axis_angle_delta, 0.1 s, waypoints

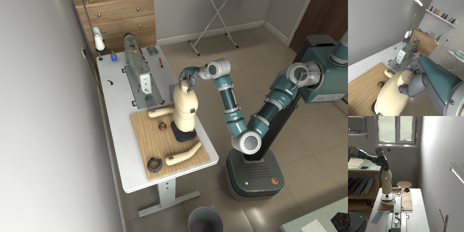R -35 -614 382, -1 -28 -96, -86 -49 15, 42, tips 15 17 124, 21 72 125, 4 77 126, -13 71 122, -28 71 109. Base. Camera 729 -730 1102, -63 5 -78, 7 100 1

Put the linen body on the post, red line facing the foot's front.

position: 0.0 0.0 -1.0; rotation: -0.34 -0.11 0.93 0.5; gripper: 2.7; thumb: 0.1 2.3 -0.5; index: -0.1 -1.0 -0.2; middle: 0.0 -0.9 -0.2; ring: 0.1 -0.4 -0.1; little: 0.0 0.0 0.0
base: 0.0 0.0 -0.1
